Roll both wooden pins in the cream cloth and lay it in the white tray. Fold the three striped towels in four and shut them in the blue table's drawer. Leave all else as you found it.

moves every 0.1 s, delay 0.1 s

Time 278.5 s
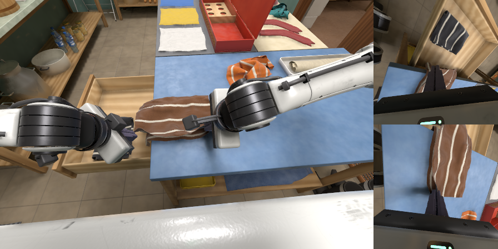C557 R518606317490589545494455589002e598530301 L459606308506589546432470567001e381540268 E495556

R500507496 L501507496
R500505497501500500500 L501506496
R501503498 L500504497
R501502499 L500502498
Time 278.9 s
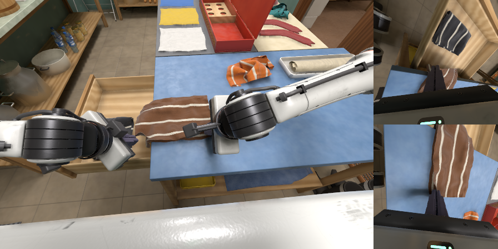C557 R518608315490588546494454588002e597532301 L459609306506588546433469567001e381542268 E495556

R500501499
hold
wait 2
R500500500500500500510 L500500500500500501510
R500500499500500500507 L500500500500500500507
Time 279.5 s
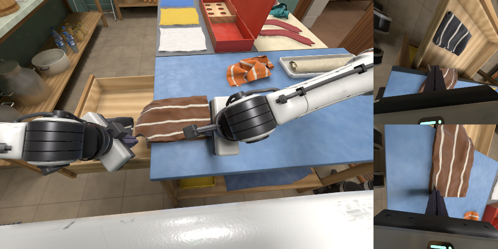C557 R518609315490588546494454588002e597533301 L459609306506588546433469567001e381543268 E495556

L500500500499500500500
R500500498500500500507 L500500500499500500509
R501500498 L500500500499501500500
R501500498 L500500499499501499506
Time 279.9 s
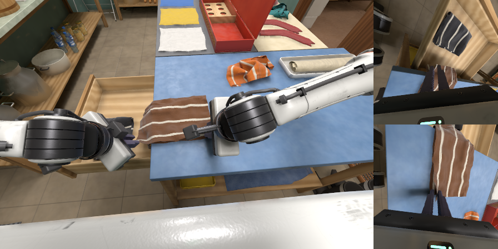C557 R519609315490588546494454588012e597533301 L460609306506589546433470568008e381542268 E495556

R500500498500500500503 L500500499499500499500
R500500497500500500504 L500500499498500500500
R500500496 L499499499498500500500
R501499494 L499499499498500499500
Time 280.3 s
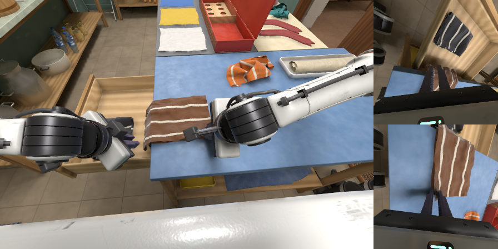C557 R519609313489588546494454588015e597533301 L459609305507590543433472569014e380542267 E495556

R501498493 L498498499498500498500
R501498492 L497498499498499498503
R500498491500500500503 L497497498498499497500
R501497492 L496497498497499497504
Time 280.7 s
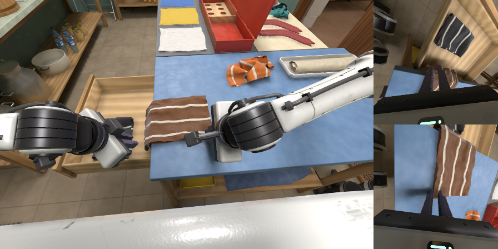C557 R519608311489588546494454588015e597533301 L459608305509591541432475569014e379541265 E495556

R501496494 L495497498497500497500
R500496496 L495497498497500496504
R500495498 L494496499497499495500
R501493499499500500504e503490499 L494494501498498495504
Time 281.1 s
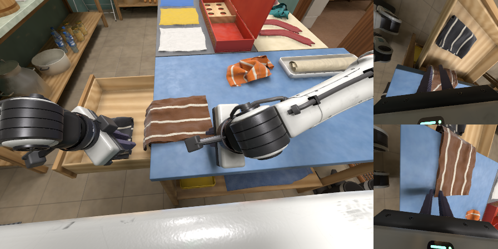C557 R519606308489588546494454588018e596532302 L456607304514592536430483570022e374539258 E495556

R503491500498500499500e506489498 L493493502498497493500
R505490500497500499500e508490496 L491492503497497491503
R505489501497500499500e509491495 L490491503497496490500
R506487501497500499504 L490491504497495490504
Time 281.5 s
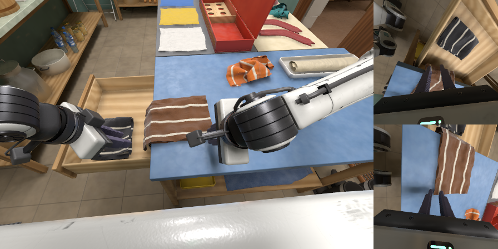C557 R521602308490590543493457590022e599528300 L453604305524591534426495567029e369538247 E495556

R507486501496500499500 L489491506497495490500
R508486502496500499500 L489490507497495489504
R509487502496500499500 L490492506497495489500
R508487502496500499504 L491493507497495489503
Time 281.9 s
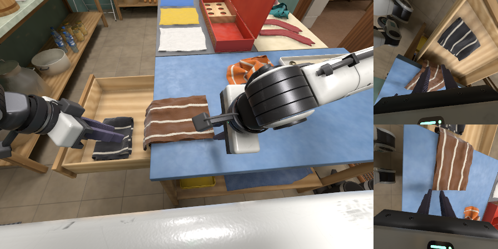C557 R524596308491592537492462592026e604523296 L448599307536588532421510560037e366536237 E495556

R508488502497500499500 L492494507496495490500
R509489503498501499500 L493496507495495491500
R509490505498501500500 L495499507495495492500
R509491507498500500500 L496500507494495493505
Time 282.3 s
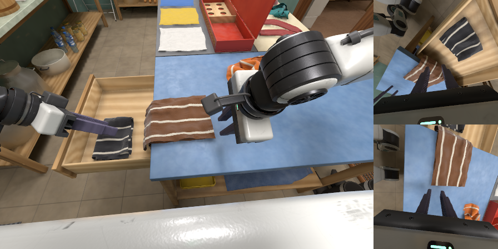C557 R527591309492594534492466594030e607521294 L445597310545584530419524554040e365536233 E495556

R510492511 L496501507493495493500
R511492516498500499504 L497502508492495492500
R512491519 L497502508491495492500e503510508
R513491522499500500505 L496503509490495492504e503519508
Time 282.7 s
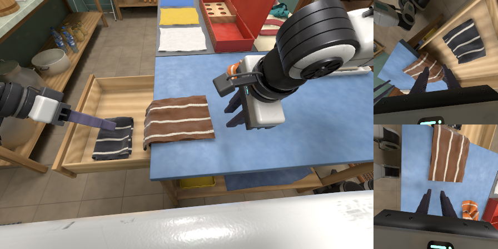C557 R532587315493595530492469595030e613521289 L443597314554581524420541543045e366539235 E495556

R513492524499500500500 L497503509489495492500e504521510
R513492526498500500500 L497503510489495492500e504514511
R514492528 L497503510489495492500e504510511
R514493528499500499500 L498503510489495493505
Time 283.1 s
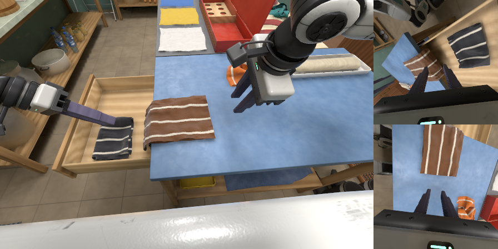C557 R538583326493596528492472596035e616521286 L441598318563576515423557529049e368546240 E495556

R513493528 L498503509490495493500
R512494527499500500503 L498503509490495493500
R511494525 L498502508490495494500
R510494524500500500504 L498502508491496495504
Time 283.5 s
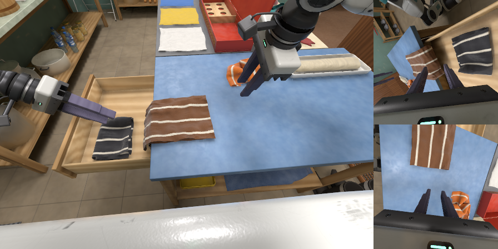C557 R544580338493596526492474596035e615522287 L441600322570571508429569512054e370549246 E495556

R509495522e495495503 L498502507492497495500
R508496519e495495503 L498502507493497495500
R507496516500500500500 L499502506495497496500
R506497512 L499501504496498497500
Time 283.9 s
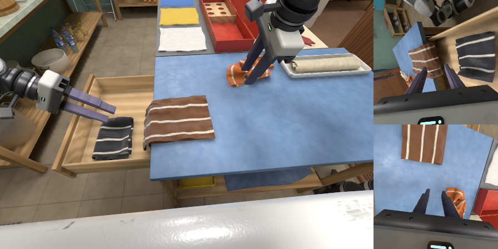C557 R548578348493596525492474596039e614520288 L440600325576565504435576500058e372551250 E495556

R503498506
R501499501 L500500501500499500503
R500500500500501499500 L500500500
R500500500
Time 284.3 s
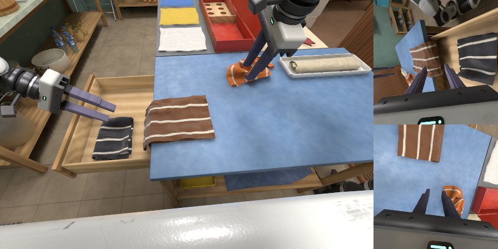C557 R549577350493597525492474596039e613520288 L440600326577564503436577497058e373552250 E495556

R500500500500500500500
hold
hold
hold
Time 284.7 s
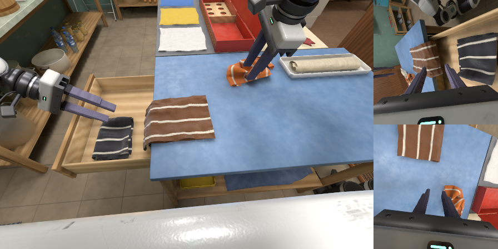C557 R549577350493597525492474596039e613520288 L439600326577564504436577497061e372552250 E495556

R496503498499500500506
R491506495498500499511
R488508494497500499500
R486508493496500499510
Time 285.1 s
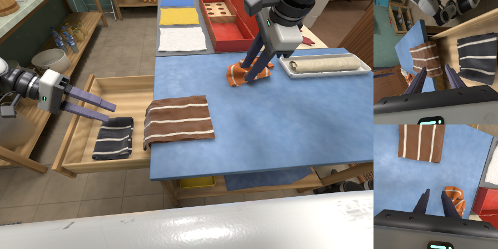C557 R546579348494597523492476597050e611520290 L439600326577564504436577497061e373552250 E495556

R484510491496500499500
R482511489496500499505
R481512488495500499500
R480512489495500499505
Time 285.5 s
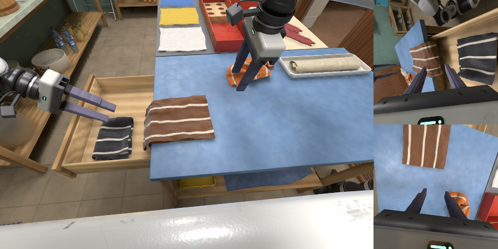C557 R540582345496598518492482598060e607521294 L439600326577564504436577497061e373552250 E495556

R479513489495500499500
R479513488495500499505
R479513489495500499500e483502510
R480514489495500499505e481501510
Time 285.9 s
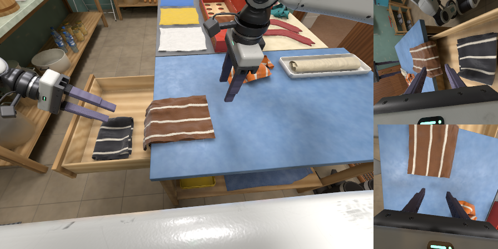C557 R531588340498599510491490599070e600522299 L439600326577564504436577497061e373552250 E495556

R481514490496500499500
R482514491496500499505
R484513492497500499500
R486513493498500500504
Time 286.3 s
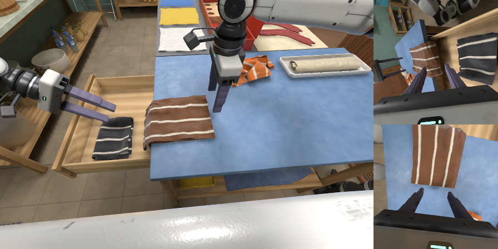C557 R522595335500600502491498600080e590524304 L439600326577564504436577497061e373552250 E495556

R488513495498500500500
R491513496
R493513497
R494513498
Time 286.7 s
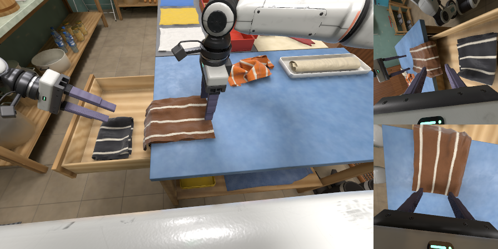C557 R517600333500600500491500600084e587527305 L439600326577564504436577497061e373552250 E495556

R495513499
R495514499
R496513499
R497512499
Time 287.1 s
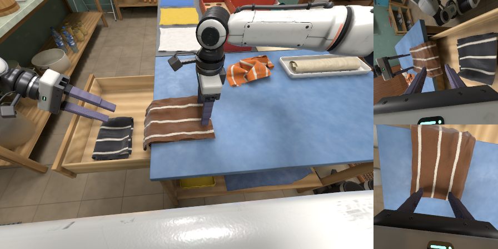C557 R515606332500600500491500600084e584530306 L439600326577564504436577497061e373552250 E495556

R498510500
R498508500
R499506500
R500504500e500500500
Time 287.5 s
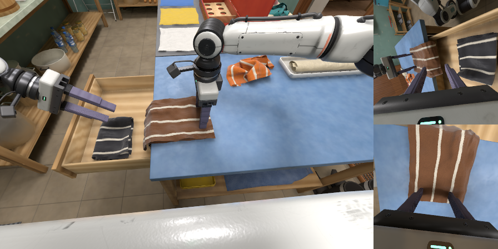C557 R514611332500600500491500600084e583532306 L439600326577564504436577497061e373552250 E495556

R500503500e500499500
R500503500e500500500
hold
R500502500
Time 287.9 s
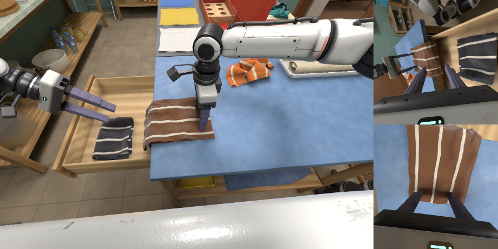C557 R513613332500600500491500600084e583533307 L439601326577564504436577497061e373552250 E495556

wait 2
R501502500 L500500500
R502502500
R504502500
R506502500
R507502500
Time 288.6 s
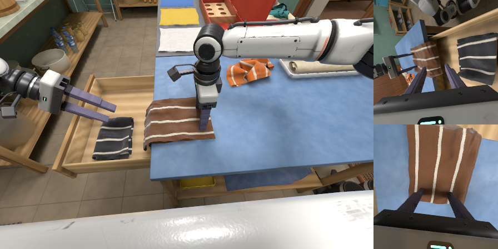C557 R514613332500600500491500600084e584533306 L440601326577564504436577497061e373552250 E495556

R507502501
R508502501
R509502501
R509502500
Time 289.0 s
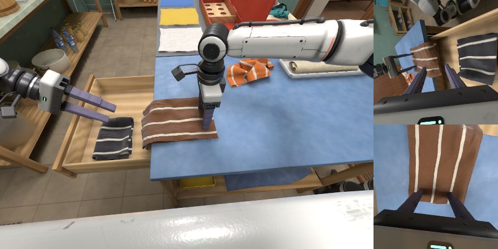C557 R517613332500600500491500600084e586533306 L439601326577564504436577497061e373552250 E495556

R509502500
R508502501
R507502501
R506502500
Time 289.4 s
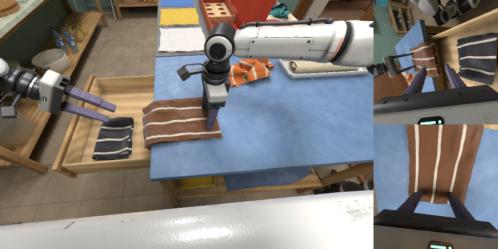C557 R520613332500600500491500600084e589533305 L439601326577564504436577497061e373552250 E495556

R505502500
R504502500
hold
hold
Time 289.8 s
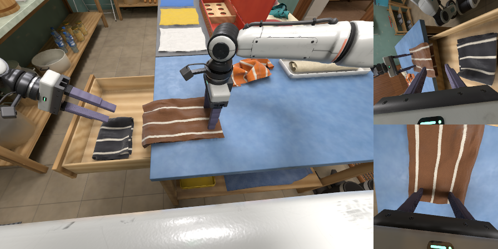C557 R521613333500600500491500600084e590533304 L439601326577564504436577497061e373552250 E495556

hold
hold
L501501500497499500500
L502502500495497500500
L503502500494495499500
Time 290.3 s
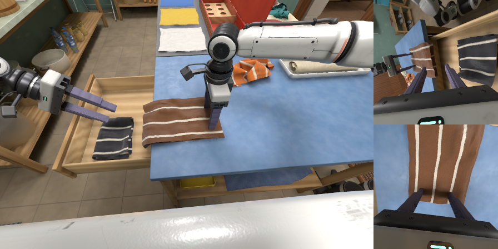C557 R522613333500600500491500600084e590533304 L440601326577564503436577493061e373552251 E495556

L503503500492494499500
L503504500491493499500
L503503500491492499500
L503504500490492499500
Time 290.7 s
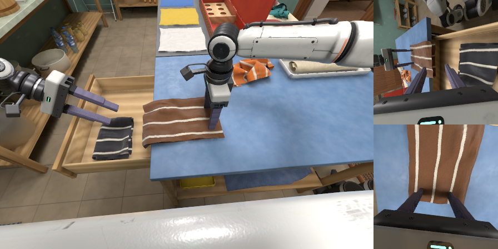C557 R522613333500600500491500600084e590533304 L441602326577563503439576479061e373552251 E495556

L503504500489491499500
L504504500488490499500
L504504500487490498500
L505505501487490498500
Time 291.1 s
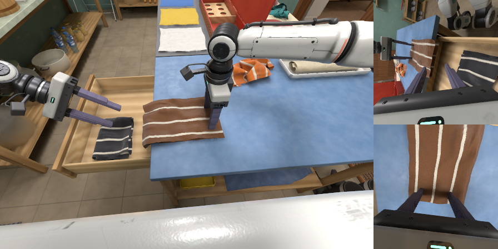C557 R522613333500600500491500600084e590533304 L442604326578562503445571457061e373553251 E495556

L505505501487489499500
L504505500487489499500e499496501
L504505500486489498500e500498502
L504505501486489498500
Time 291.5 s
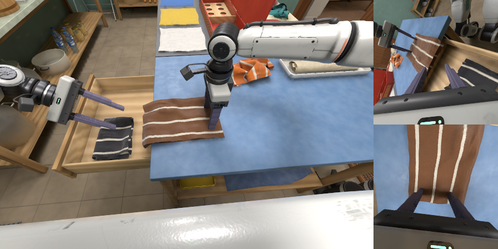C557 R522612333500600500491500600084e590533304 L445606326580560503457560432061e374553252 E495556

L505506501486489499500
L505505500486489499500
L505504500487489498500
L505505500487489498500
